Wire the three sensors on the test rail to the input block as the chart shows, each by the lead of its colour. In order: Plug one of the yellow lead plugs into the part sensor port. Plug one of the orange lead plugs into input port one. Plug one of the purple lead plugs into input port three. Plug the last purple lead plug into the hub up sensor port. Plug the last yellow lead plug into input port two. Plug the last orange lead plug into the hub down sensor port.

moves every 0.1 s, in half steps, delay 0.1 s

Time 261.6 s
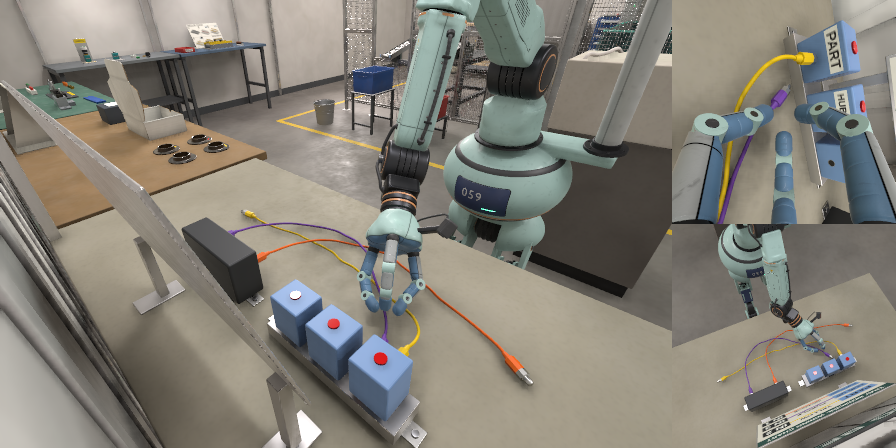C533 R518600341482556419409459491025t500480646i518510647m483510647e555485416

hold
hold
R500504494
R497508486
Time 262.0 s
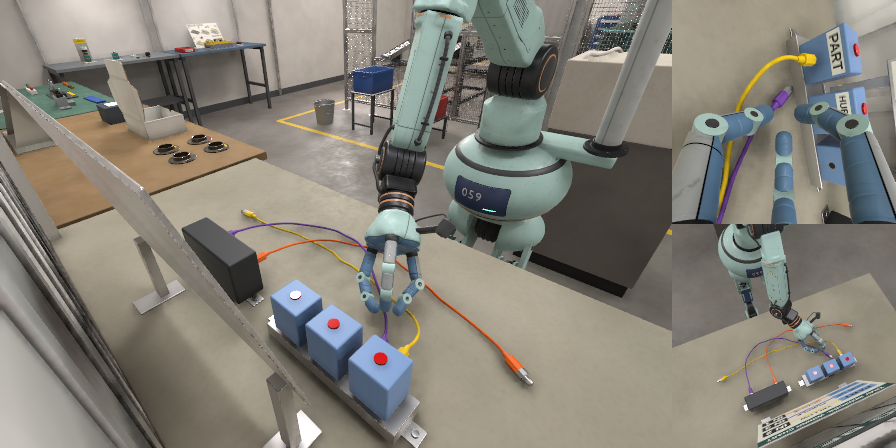C533 R518600340483556419409459491025t500480646i518510647m483510647e555486416

R494512474
R493516466
R493518466
R494520468500502500500
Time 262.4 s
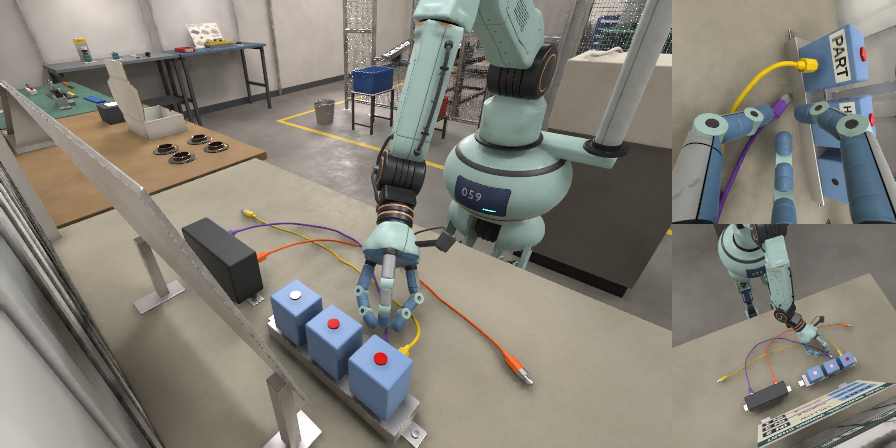C533 R517603334483556419409459491025t500480646i518510647m483510647e554490412

R495520476
R497520486
R497514493
R499514496t500503501i495497500m504497500
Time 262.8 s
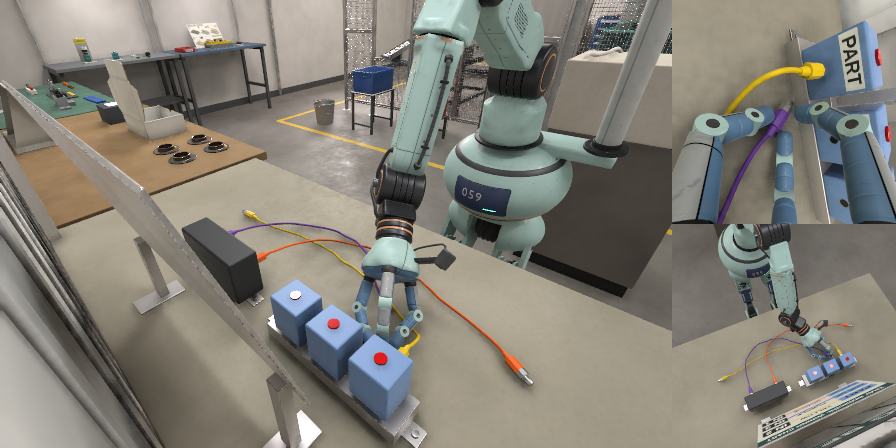C533 R516606330482555419409459492022t500482645i518510647m485510646e554494409

R499514498
R499514498t500502502
Rt500500501i496498498m503495498
R499512498t500503499i492496496m507492496
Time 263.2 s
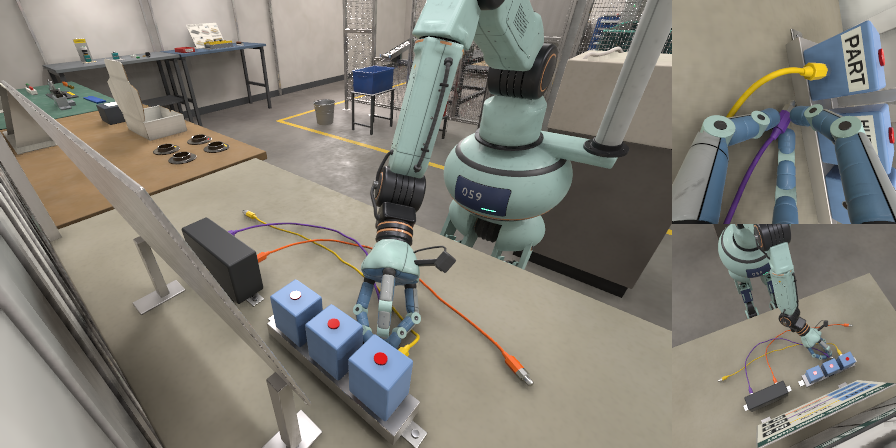C533 R516607330482555419409459492013t500487645i513507647m487511647e553494409

Ri494496497m507492496
R497512499m506493497
Rt500501500
Ri499499499
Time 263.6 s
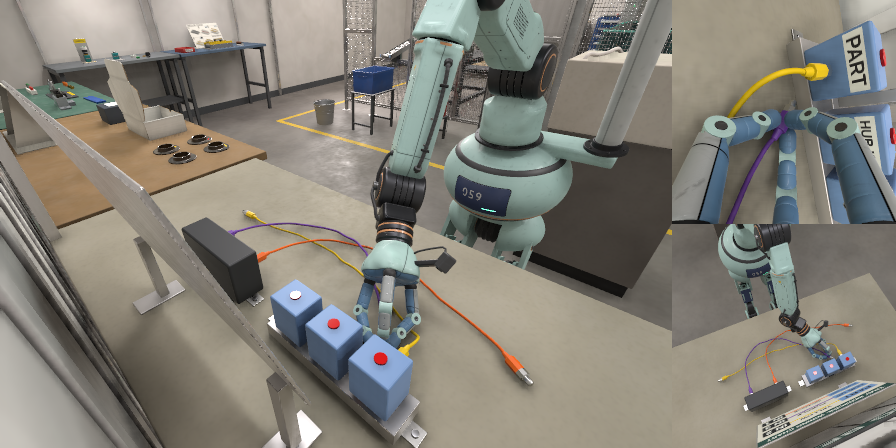C533 R516607330482555419409459492009t500488645i508505644m488511647e553495409

hold
Ri499500500m505493497
R498510501m504493497
R498506501
R497502499
R497500499t500500501
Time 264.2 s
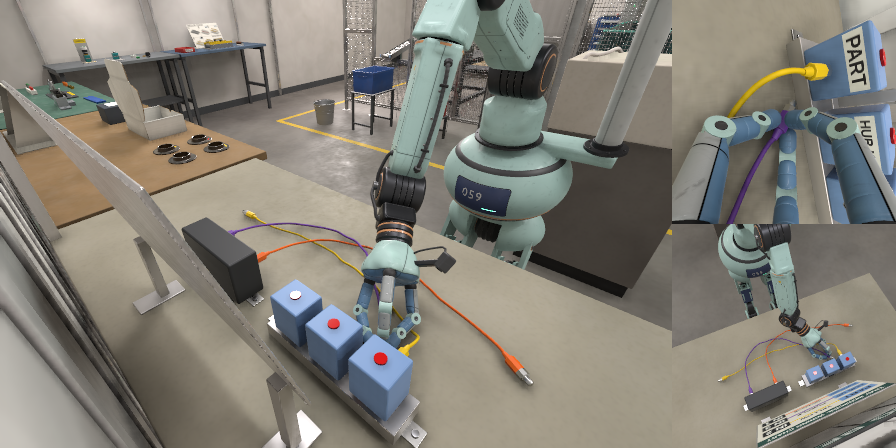C533 R516607330482555419409459492010t500488645i508505645m488511647e553494409

R500494500i501500500m504494498
R500490500i501501501m503494498
R500484500t500502499m503495499
R500482500t500502499i501501501m502496499
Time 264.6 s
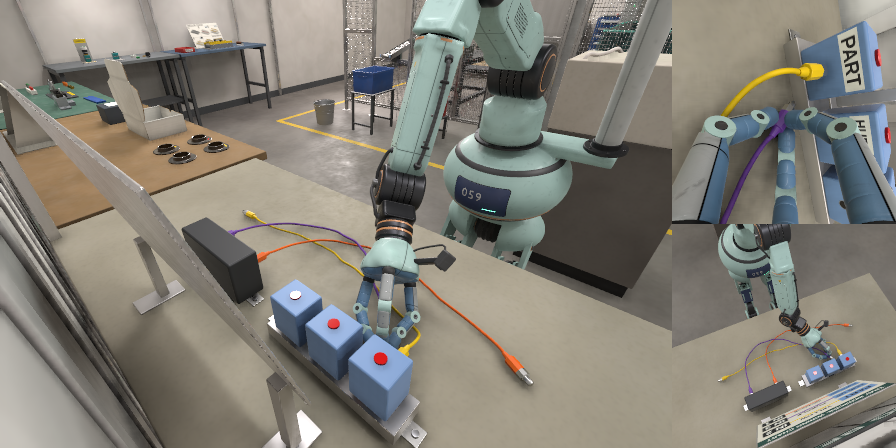C533 R516606330482556419409459492011t500485647i509505645m488510647e554492410

R500480500
R500480500i501501501
R500482500t500502499m502496499
R500486500
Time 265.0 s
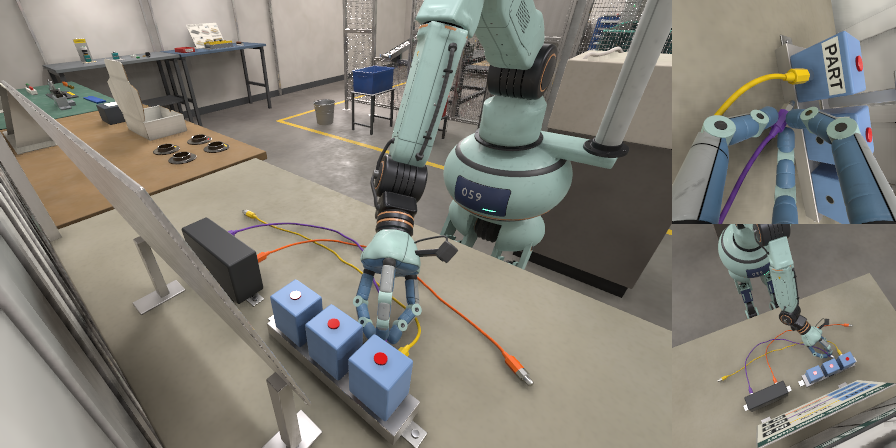C533 R516601330482556419409459492012t500485647i510506646m488509647e556489411

R500492500i501500500
Rm502497499
hold
hold
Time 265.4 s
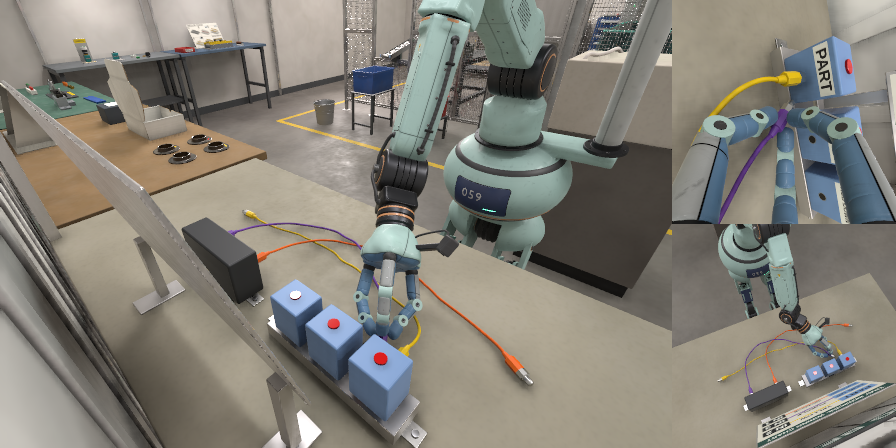C533 R516600330482556419409459492013t500484647i510506646m488509648e556489412

R507492506500504500500t500505498i497498498m505495497
R512484515500508500500
R518474525500514500500
R521468533500522500500
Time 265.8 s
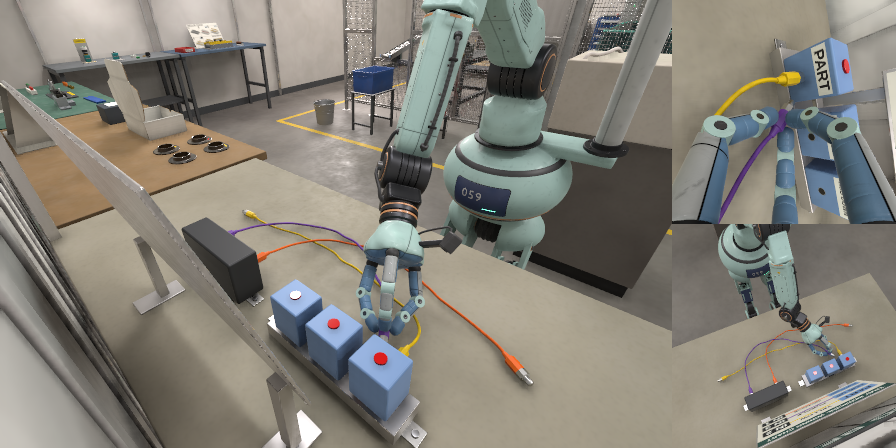C533 R517597332479556420409459495010t500485647i508505645m488509647e559484413

R520468535501530502500
R515476533499538503500
R503490525498542501500
R492504514498544501500
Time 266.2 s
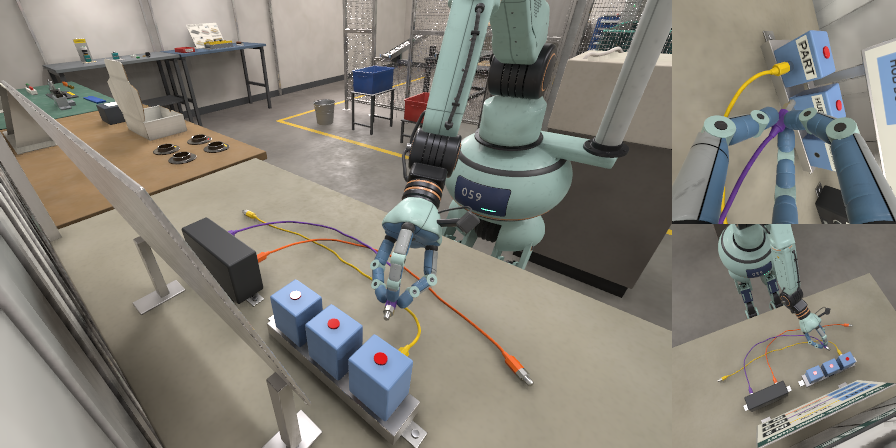C533 R520591340457555428412458521010t500485647i508504644m488509647e567477414

R483516500498538501500i499500500m505494497
R477522490501532502500m506494497
R476522483501522502500t500505498
R480520482500514500500i499499500
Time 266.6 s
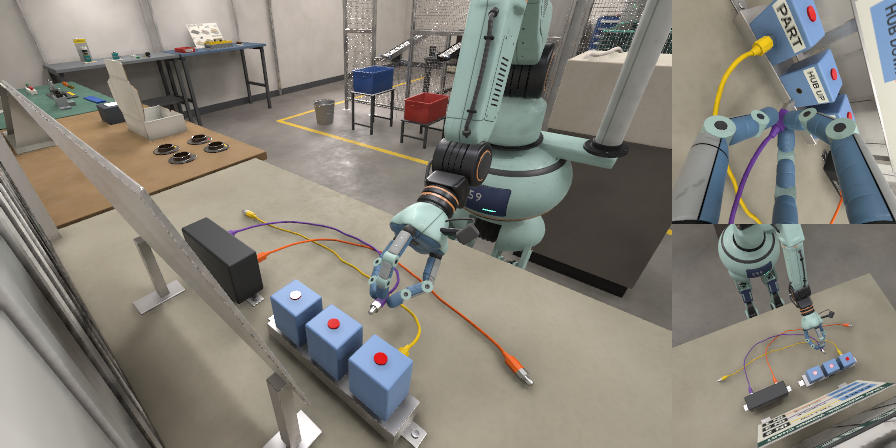C533 R516595339442555439418458540009t500485647i507504644m489509647e569481408

R485514484500508500500t500504498m504494497
R490508491i501500500
R494504496
Rm503494497
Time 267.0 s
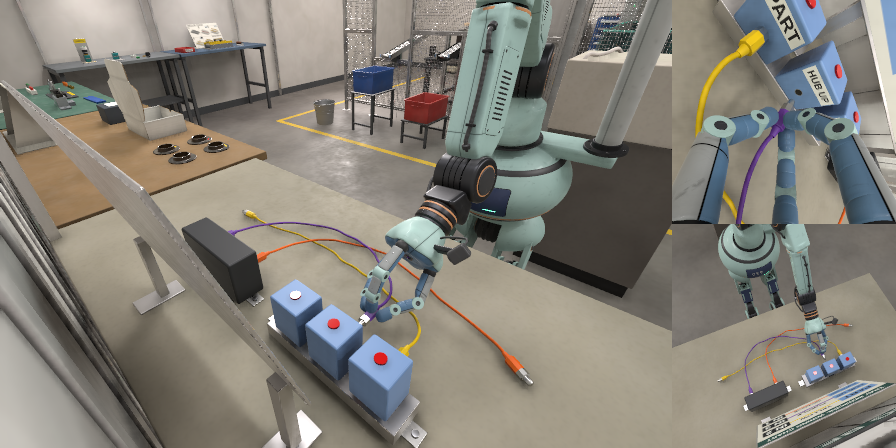C533 R513597337439554442420458543009t500485647i508504644m489509647e569484405

hold
hold
R499500496500502500500
R495500493500504500500
